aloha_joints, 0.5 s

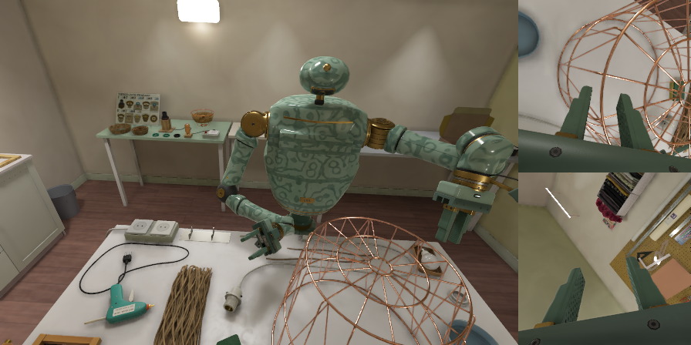R joints 21 23 -64 103 63 116 5, 458 -193 210, 83 -50 26, 52 51 -68, 48. L joints 88 53 -60 99 121 -117 100, 523 279 398, 37 -15 -92, 25 -93 25, 30. Torso joints 450. Base. Camera 988 -114 794, -86 -9 -51, -13 99 3
[1.539, 0.921, -1.039, 1.731, 2.121, -2.042, 1.747, 0.27, 0.374, 0.403, -1.118, 1.790, 1.103, 2.020, 0.091, 0.44, 0.450, 0.000, 0.000, 0.000]

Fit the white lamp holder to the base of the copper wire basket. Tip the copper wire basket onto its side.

[1.539, 0.921, -1.039, 1.731, 2.120, -2.042, 1.748, 0.27, 0.392, 0.315, -1.004, 1.780, 1.656, 2.094, 0.029, 0.44, 0.450, 0.000, 0.000, 0.000]
